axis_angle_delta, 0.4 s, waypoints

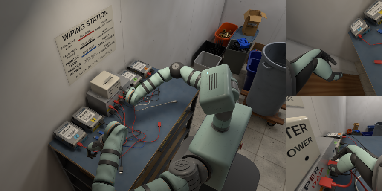R 642 -188 90, 76 -1 -65, -7 -99 -7, 2, tips 11 30 104, 13 51 105, 6 37 53. L 420 313 233, -7 16 -98, -91 -42 0, 16, tips 13 -19 104, 13 -59 105, 6 -36 62. Base. Camera -25 628 1132, 38 -59 -71, -84 -54 0

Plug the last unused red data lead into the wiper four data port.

right position: 0.8 0.1 -0.2; rotation: 0.67 -0.09 -0.74 2.2; gripper: 0.0; thumb: 1.0 3.5 -2.0; index: 0.8 -3.5 -2.2; middle: 0.0 0.1 0.0
left position: 0.1 0.0 -0.1; rotation: 0.15 0.99 0.03 0.1; thumb: 0.0 0.0 0.0; index: 0.0 0.0 0.0; middle: 0.0 -0.1 0.0
base: 0.0 0.0 0.0
